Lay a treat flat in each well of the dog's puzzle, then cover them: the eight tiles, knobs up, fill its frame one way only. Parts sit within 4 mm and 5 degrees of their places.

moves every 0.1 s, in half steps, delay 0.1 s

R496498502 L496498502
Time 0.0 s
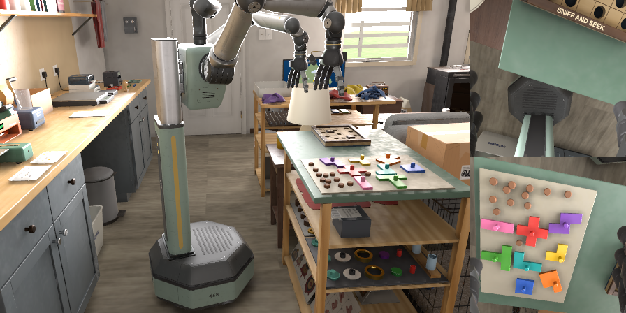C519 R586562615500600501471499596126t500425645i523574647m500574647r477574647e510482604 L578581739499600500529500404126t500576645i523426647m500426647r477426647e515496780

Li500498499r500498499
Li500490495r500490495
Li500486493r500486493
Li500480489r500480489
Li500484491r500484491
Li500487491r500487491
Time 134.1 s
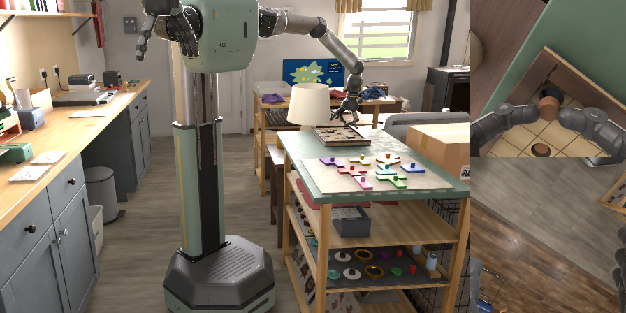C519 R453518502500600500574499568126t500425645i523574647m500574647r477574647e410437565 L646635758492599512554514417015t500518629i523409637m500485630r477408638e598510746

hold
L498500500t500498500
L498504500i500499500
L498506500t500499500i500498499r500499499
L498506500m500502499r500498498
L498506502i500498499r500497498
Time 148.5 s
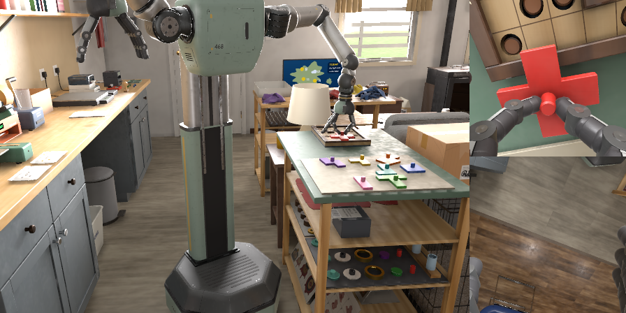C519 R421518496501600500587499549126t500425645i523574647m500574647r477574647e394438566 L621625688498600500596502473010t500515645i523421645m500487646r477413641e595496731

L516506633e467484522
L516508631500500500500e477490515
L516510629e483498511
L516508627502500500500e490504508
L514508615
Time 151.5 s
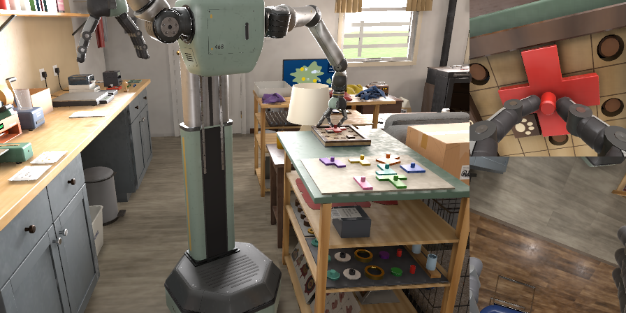C519 R421518496501600500587499549126t500425645i523574647m500574647r477574647e394438566 L629632748498600501597502476013t500517645i523421645m500486647r477413641e588497737

L498500500m500502499
Lt500498500
Lm500503499r500501500
Lt500498499
Lt500499499m500501499r500499499
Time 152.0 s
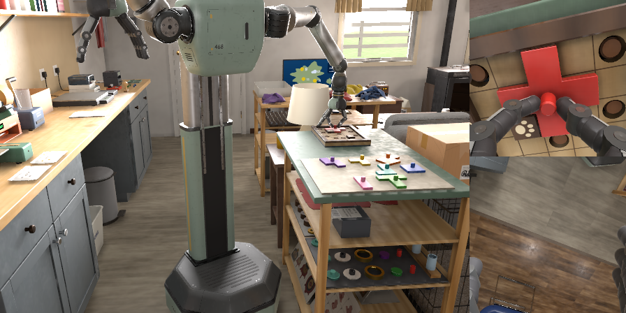C519 R421518496501600500587499549126t500425645i523574647m500574647r477574647e394438566 L628633748498600501597502476013t500517645i523421645m500486647r477414642e588498737

Lt500504499m500497499r500497498
L498498500t500506499i500489494m500495499r500494497
Lt500507499i500483490m500494499r500489493
L498496502t500504500i500483489m500496500r500484489
L498486500500498500500i500486490m500498501r500489492
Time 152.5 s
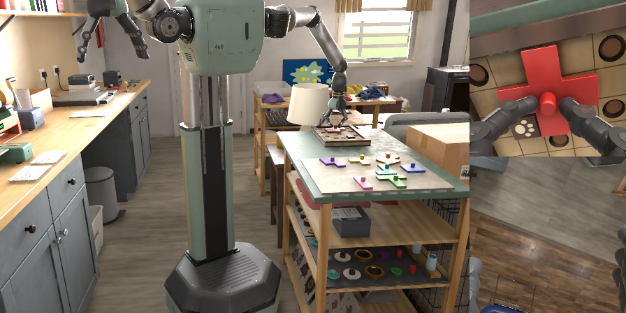C519 R421518496501600500587499549126t500425645i523574647m500574647r477574647e394438566 L628633747498600501597502476021t500521644i523413641m500482646r477413642e588498737

L498474496t500500501i500491493m500499501
L499464480500494500500i500494495r500496497e484480509
L500460454500486498500i500497497r500496497
L504472418500474498500r500496497
L507490390500466500500i500497498r500496496
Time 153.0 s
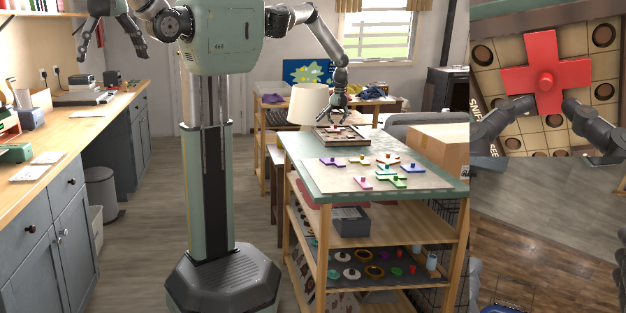C519 R421518496501600500587499549126t500425645i523574647m500574647r477574647e394438566 L629626742498600501598502481025t500522645i523399631m500479646r477402633e584493739

L510498370498460500500i500496496r500496496e521520489
L511500366498458500500i500497497e525526485
L509498366500458500500r500498498e533532480
L509498364500458500500e541534472
L509498366500458500500e554532457
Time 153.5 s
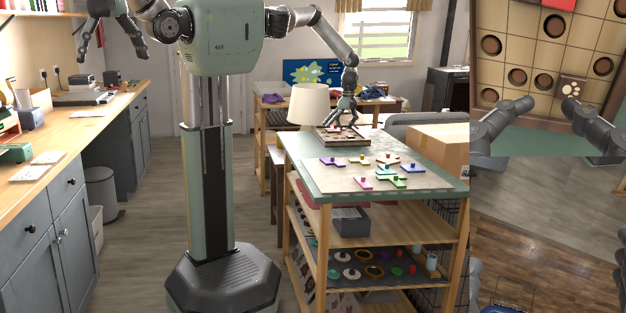C519 R421518496501600500587499549126t500425645i523574647m500574647r477574647e394438566 L631625708499600500598501518025t500522645i523397629m500479646r477398629e590498735

L508500368500458500500e561528447
L509498364498458500500e563524437
L509498366498458500500e564520429
L509496366500458500500
L508498370500458500500
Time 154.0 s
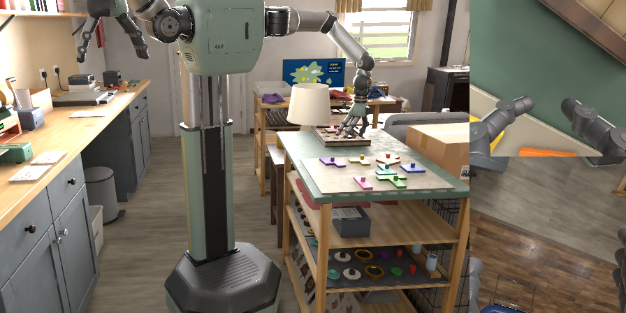C519 R421518496501600500587499549126t500425645i523574647m500574647r477574647e394438566 L634625670499600499583501555025t500522645i523397629m500479646r477398629e606505720

L509498364500458498500
L508500368500458500500
L507502364500456500500
L508506368500458498500e534510376
L507506366498458498500e527508367
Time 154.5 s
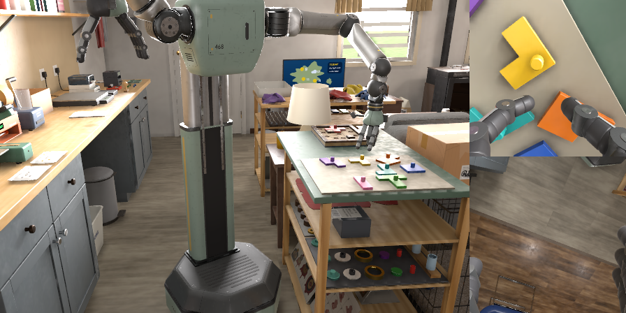C519 R421518496501600500587499549126t500425645i523574647m500574647r477574647e394438567 L637625633499600500555500584025t500522645i523397629m500479646r477398629e622508690

L509506366498458500500
L508504368500458500500
L506506372500460500500
L506506380500462500500
L505506402500468498500
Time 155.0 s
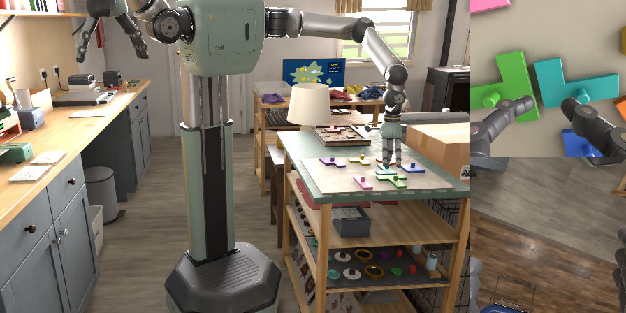C519 R421518496501600500587499549126t500425645i523574647m500574647r477574647e394438567 L640628596500600500518500598025t500522645i523397629m500479646r477398629e624513655

L503504438498480498500
L501502472498490500500
L502498492
hold
hold
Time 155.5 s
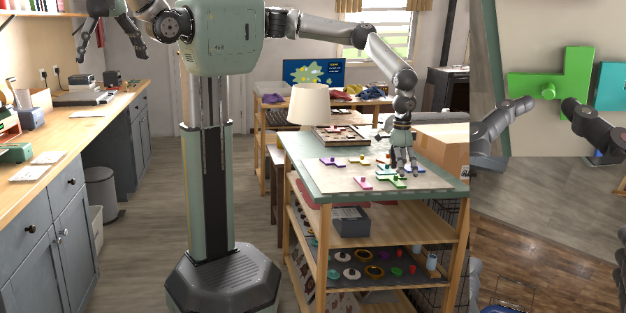C519 R421518496501600500587499549126t500425645i523574647m500574647r477574647e394438567 L641629580500600500501500600025t500522645i523397629m500479646r477398629e620517639

hold
hold
hold
hold
L500498504
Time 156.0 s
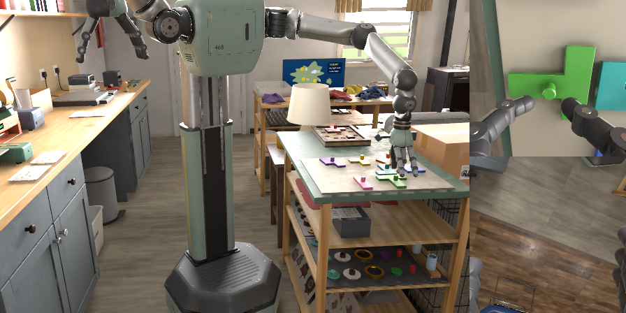C519 R421518496501600500587499549126t500425645i523574647m500574647r477574647e394438567 L641629580500600500501500600025t500522645i523397629m500479646r477398629e620517639

hold
hold
hold
L500512502
L502524504
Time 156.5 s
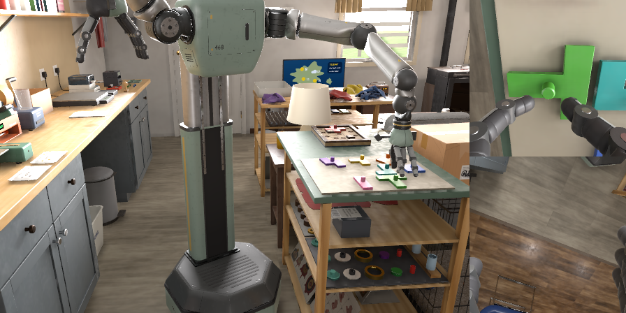C519 R421518496501600500587499549126t500425645i523574647m500574647r477574647e394438567 L641629580500600500501500600025t500522645i523397629m500479646r477398629e620517640

L500528504
L500528502
L500520502e493508480
L498512502e493502488
L498502500500500498500
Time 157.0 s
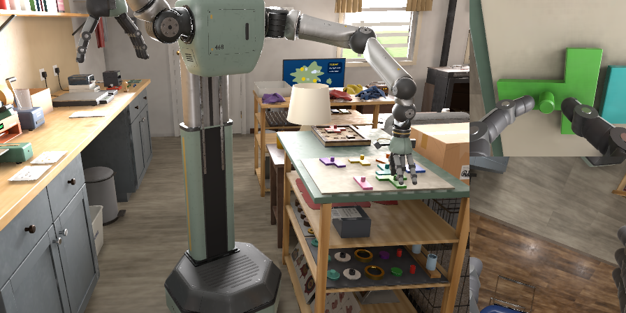C519 R421518496501600500587499549126t500425645i523574647m500574647r477574647e394438567 L642636580500600500501500600025t500522645i523397629m500479646r477398629e619520637

hold
L500498502
hold
Lt500498500m500501500
L500500502t500495500m500505500
hold
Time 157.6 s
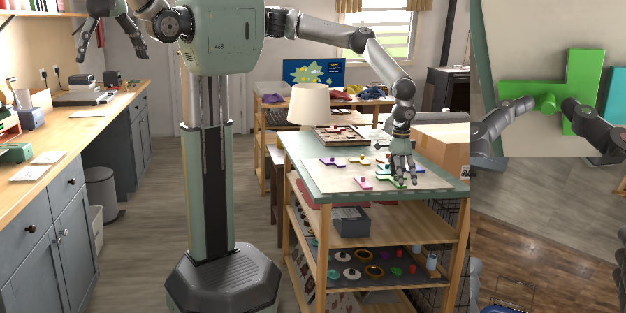C519 R421518496501600500587499549126t500425645i523574647m500574647r477574647e394438567 L642637580500600500501500600025t500522645i523397629m500480646r477398629e618521636

Lt500495500m500505500
Lt500495500m500505500
Lt500495500m500505500
Lt500498500m500502500
Lt500496498i500501501m500506497r500501501
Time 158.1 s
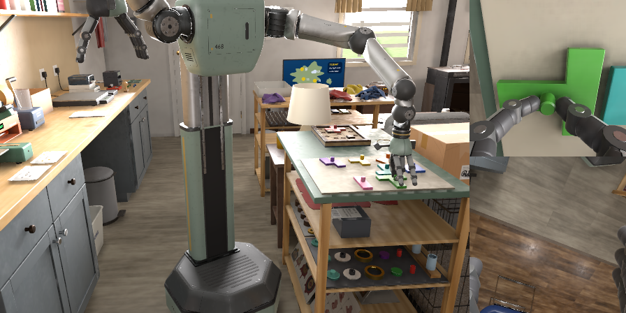C519 R421518496501600500587499549126t500425645i523574647m500574647r477574647e394438567 L642637580500600500501500600013t500516645i523397629m500485647r477398629e618521636

L498494504t500492496i500505505m500513494r500504504
L500482504t500489495i500506505m500518492r500506505
L500468504i500506505r500506505
L499446514500504500500t500489496i500506505r500506505
L496430532500510500500i500506505r500506505
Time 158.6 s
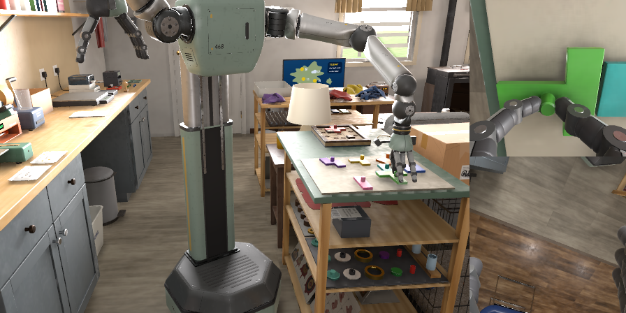C519 R421518496501600500587499549126t500425645i523574647m500574647r477574647e394438567 L642634581501600500501500600010t500515644i523403634m500487646r477403634e619519638

L499438566500520500500i500507505r500507505
L497458600500532502500
L498478626500540502500
L497494634500542500500i500504503r500505503
L495500642500544500500i500505503r500506503
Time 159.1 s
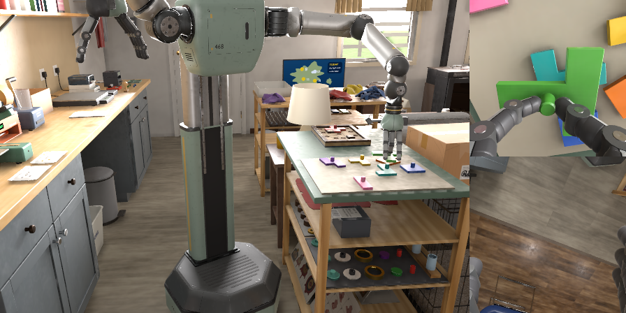C519 R421518496501600500587499549126t500425645i523574647m500574647r477574647e394438567 L641620601500600500525500597010t500515645i523411639m500487646r477411639e625509662

L495500638500544500500
L495500636500544500500i500501500r500505502
L495500638502544500500i500501500r500505502
L495498638502544500500i500502501r500505502
L495498638500544502500i500504502r500504502e445498603
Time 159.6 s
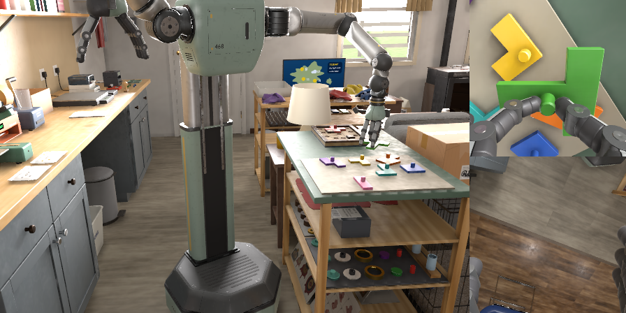C519 R421518496501600500587499549126t500425645i523574647m500574647r477574647e394438567 L640621643501600500565500576010t500515645i523415642m500487646r477419643e619507697

L495500640500544500500e439498603
L495500638500544500500e435498591
L495498640502546500500i500503501e436488579
L495498638500546500500e437486569
L495500636500544500500e441482557
